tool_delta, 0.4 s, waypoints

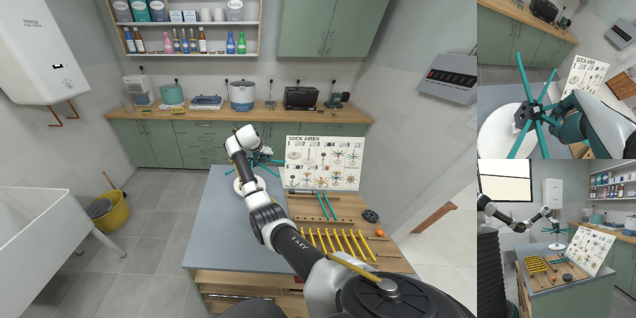R 102 487 611, -3 100 3, 78 1 62, 4, tips 15 37 124, 24 55 126, 7 56 126, -10 42 56, -22 42 51. Base. Camera 692, 0 60 80, 100 0 0

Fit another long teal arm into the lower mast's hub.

R501500501500500500510t500494500i500507500m500506500r500500501l501499501 B500500500
